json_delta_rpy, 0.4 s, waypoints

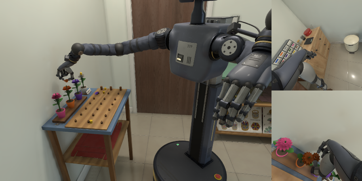R 652 -475 201, 2 -1 -100, 75 -67 2, 17, tips 17 24 107, 17 68 108, 6 45 64, -10 42 57, -22 41 52. L 423 440 360, 0 0 -100, -100 0 0, 96, tips 15 12 123, 21 -106 124, 4 -106 125, -13 -107 122, -28 -104 102. Base. Camera 803 624 588, -46 -78 -43, -85 53 -5

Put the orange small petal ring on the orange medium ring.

{"right": {"position": {"x": 9.7, "y": 6.3, "z": -12.3}, "rotation": {"roll": 1.5, "pitch": -2.0, "yaw": 1.7}, "grip": 0.02, "thumb": {"thumb_x": -0.4, "thumb_y": 2.9, "thumb_z": -1.4}, "index": {"index_x": 0.6, "index_y": -4.9, "index_z": -2.1}, "middle": {"middle_x": 0.0, "middle_y": 0.1, "middle_z": 0.0}, "ring": {"ring_x": -0.2, "ring_y": 0.2, "ring_z": -0.3}, "little": {"little_x": 0.6, "little_y": -0.9, "little_z": 0.7}}, "left": {"position": {"x": 0.0, "y": 0.0, "z": -0.1}}, "base": {"forward": 0.0, "left": -0.1, "turn_left": 0.0}}
